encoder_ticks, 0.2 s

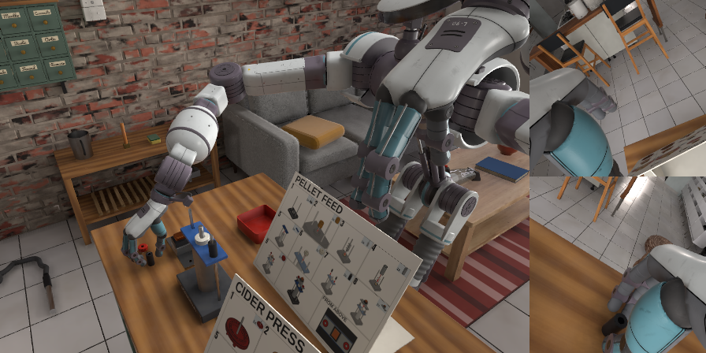R joints 108 37 -104 84 -126 49 -118, 887 -150 35, 1 2 -100, 100 5 1, 31, tips 21 32 153, 34 82 154, 9 83 154. L joints 122 67 -53 92 73 -103 28, 679 524 576, 0 0 -100, -98 -19 0, 119, tips 21 14 152, 30 -130 154, 6 -130 154. Torso joints 479. Base. Camera 989 773 793, -40 -76 -51, -87 48 -3
3274,2468,868,3003,610,2601,711,31,21,32,153,34,82,154,9,83,154,3433,2811,1440,3092,2881,878,2368,119,21,14,152,30,-130,154,6,-130,154,479,0,0,2048

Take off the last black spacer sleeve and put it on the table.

3274,2468,868,3002,611,2601,711,37,21,29,153,33,86,154,9,87,154,3433,2811,1440,3092,2881,878,2368,119,21,14,152,30,-130,154,6,-130,154,479,0,0,2048
